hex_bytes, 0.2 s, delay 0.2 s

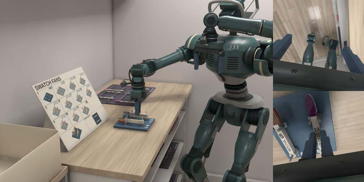R 8 545 1591, 0 100 0, 29 0 96, 11. L 313 292 1433, 0 100 0, -72 0 70, 110. Base. Camera 1399, 0 26 96, 100 0 0

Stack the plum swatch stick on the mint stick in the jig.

8007FF808800800800C83800800800800800800000800800800
